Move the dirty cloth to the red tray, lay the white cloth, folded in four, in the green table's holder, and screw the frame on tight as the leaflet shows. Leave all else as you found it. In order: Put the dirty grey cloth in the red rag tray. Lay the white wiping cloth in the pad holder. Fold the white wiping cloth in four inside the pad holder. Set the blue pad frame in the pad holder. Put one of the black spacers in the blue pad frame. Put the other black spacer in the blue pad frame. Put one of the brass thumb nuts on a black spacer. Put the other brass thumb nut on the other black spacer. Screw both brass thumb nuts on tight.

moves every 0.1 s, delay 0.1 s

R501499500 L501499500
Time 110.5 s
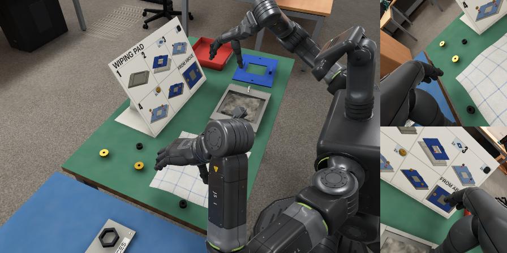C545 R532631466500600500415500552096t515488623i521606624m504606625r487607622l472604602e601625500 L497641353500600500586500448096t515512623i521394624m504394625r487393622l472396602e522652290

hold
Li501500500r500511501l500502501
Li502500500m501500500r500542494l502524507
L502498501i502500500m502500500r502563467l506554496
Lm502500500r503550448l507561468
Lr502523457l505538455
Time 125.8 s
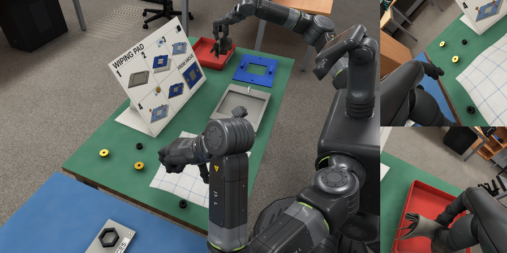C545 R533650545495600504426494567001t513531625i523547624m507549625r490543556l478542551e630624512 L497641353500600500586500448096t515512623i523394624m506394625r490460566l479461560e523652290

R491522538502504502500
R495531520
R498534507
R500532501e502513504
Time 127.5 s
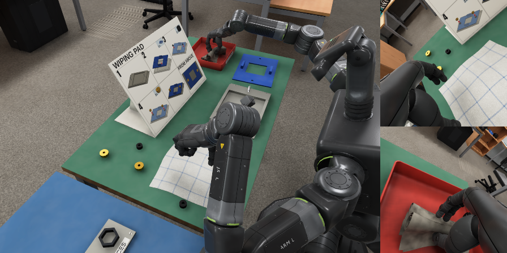C545 R529672559494600506429491570035t515521624i525570627m507571626r490540563l479539557e624634512 L506647372500600499583500444071t515497624i524413626m506409625r490460566l479461560e517647297

R501497500r500500502l500500502 L526516557501504500500t500488500i500512500m500512500e484478539
R501487499l500500501 L524514552501504500500t500489500i500505500m500511500e485484541
R501476499 L522512545501504500500t500498500i500504500m500505500e487492543
R501468498 L516509533t500498500m500504500e491498536
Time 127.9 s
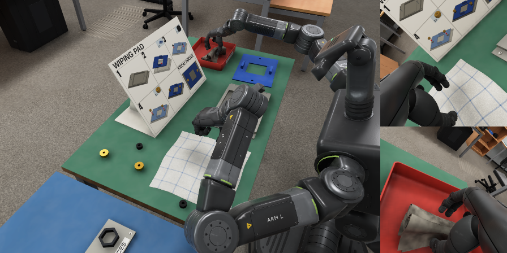C545 R529671559494600506429491570048t515515624i524578626m506578625r490540566l479539560e624633512 L517654396500600499579500438042t515482624i524427626m506425625r490460566l479461560e510638314

R501464494 L510505521501502500500t500499500i500503500
R505466479500498500500 L506502510t501487498i499507499m500507498r500500498l500500498
R510472464499496499500 Lt500499500i500500499m500501500r500500499l500500499
R515484449499495499500 Lt500501500i500498500m500499500
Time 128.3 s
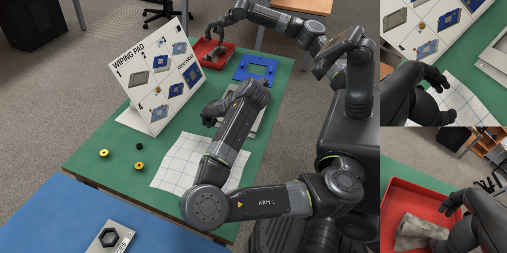C545 R530657556494600506428491569048t515515624i524578626m506578625r490540566l479539560e624628511 L522657407500600500577500436033t515478624i524430625m506430625r490460566l479461560e508637325

R518495437499494498500e527497505 Lt499504501r500500501l500500501
R519502433499493498500e525498504
R519502432498492498500e519497502 L500499499
R519502433498492498500e513497501
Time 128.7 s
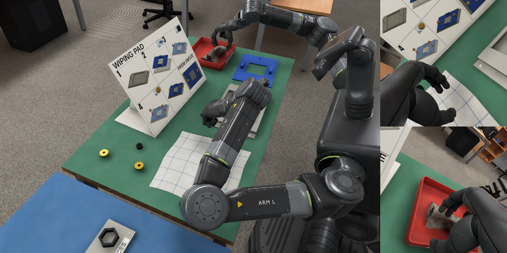C545 R537654531495600505422493563048t515515624i524578626m506578625r490540566l479539560e636626513 L522657407500600500577500436035t515478624i524428625m506429625r490460566l478461559e508637325

R519501432498493498500e509497500
R519503431498493498500e504497499
R519503431498493498500e499494498 L500499499
R519503432498492498500e493493497
